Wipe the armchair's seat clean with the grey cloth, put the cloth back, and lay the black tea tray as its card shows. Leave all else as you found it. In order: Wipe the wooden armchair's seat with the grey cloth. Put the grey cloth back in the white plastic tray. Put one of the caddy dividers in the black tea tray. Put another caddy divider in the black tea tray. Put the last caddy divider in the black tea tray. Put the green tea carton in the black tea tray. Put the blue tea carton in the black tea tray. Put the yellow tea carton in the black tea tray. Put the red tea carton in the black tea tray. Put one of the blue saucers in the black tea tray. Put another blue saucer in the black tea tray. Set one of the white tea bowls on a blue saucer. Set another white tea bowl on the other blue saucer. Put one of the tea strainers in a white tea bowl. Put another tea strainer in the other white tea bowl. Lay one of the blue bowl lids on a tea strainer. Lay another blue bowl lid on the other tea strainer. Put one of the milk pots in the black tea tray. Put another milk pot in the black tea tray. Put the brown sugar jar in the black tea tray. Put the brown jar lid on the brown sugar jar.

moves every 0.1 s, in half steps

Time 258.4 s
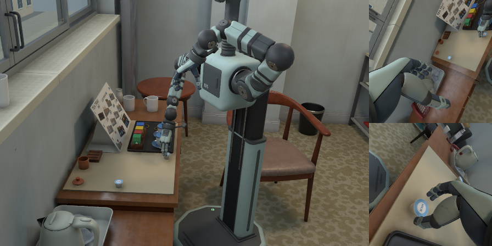C525 R487756696500600500472500404051t513508605i520571605m506571606r492534555e505655765 L509623587516598494591482463070t513502605i517419605m503419605r489419602e580581547

R502530499
R502518499
hold
hold
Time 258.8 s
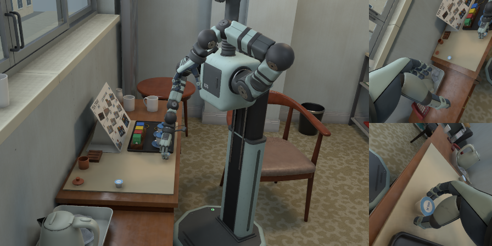C525 R487760696500600499472499404051t513508605i520571605m506571606r492534555e507659764 L510623587516598494591482463070t513502605i517419605m503419605r489419602e581581547

hold
Rt500503500i500496500m500496500
Rt500507500i500493500m500493500
Rt500510500i500490500m500490500
Rt500511500i500490500m500494500
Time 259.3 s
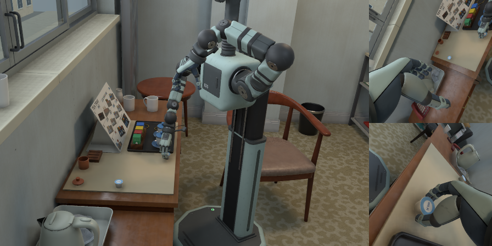C525 R487760696500600499472499404036t513514605i520563605m506563606r492534555e507659764 L510623587516598494591482463070t513502605i517419605m503419605r489419602e580581547

Rt500504500i500495500m500494500
Rt500500499i500499500m499498499
Rt500504499i500498500m499496499r500500499
Rt501506499m500497499r500500498
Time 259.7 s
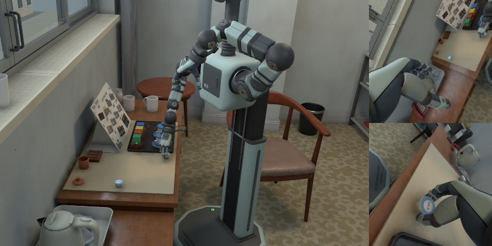C525 R487760696500600499472499404033t513515604i520561606m505561605r492534555e507659764 L510623587516598494591482463070t513502605i517419605m503419605r489419602e580581547

R501488502t501507499i500498499
R499468503t500507499i499497499m500497499r500500497
R496444512500506500500m500496499
R490426530501516502500r500500498
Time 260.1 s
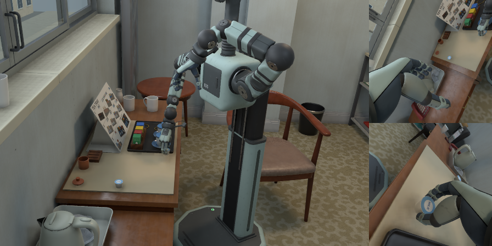C525 R486752697500600499469499405032t513516604i520561605m505561605r492534552e504653766 L510623587516598494591482463070t513502605i517419605m503419605r489419602e580581547

R488420548503524501500r500501498
R486424556500528500500
R485430562500530500500e362400443
R483436574500532500500
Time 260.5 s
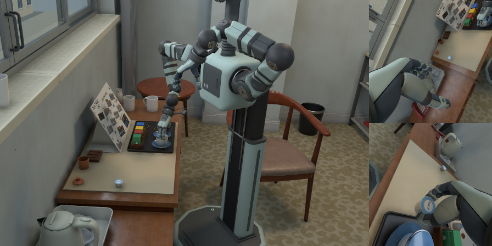C525 R484739707500600500454500411032t513516604i520561605m505561605r492535550e482631761 L510623587516598494591482463070t513502605i517419605m503419605r489419602e580581547

R479442591501536502500
R485450599501540502500
R489462602501540502500
R490474601501538502500e509486506
